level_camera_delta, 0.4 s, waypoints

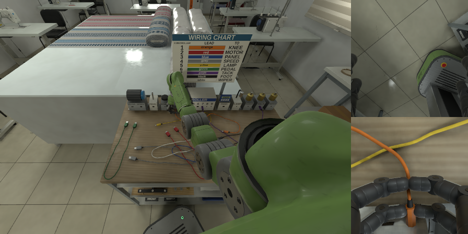R 0 678 621, 0 100 -1, -100 0 2, 0, tips 18 -7 130, 18 6 130, -18 12 129, -18 -11 129. L -566 683 -94, 0 100 0, 61 0 79, 126, tips 18 74 147, 18 -74 147, -18 -74 147, -18 74 147. Base. Head -30 50. Camera 709, 0 76 65, 100 0 0

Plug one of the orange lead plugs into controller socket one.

R501500497500500500501t500516488i500476481m500477484r500523484 L500500502500500500500 B501500500
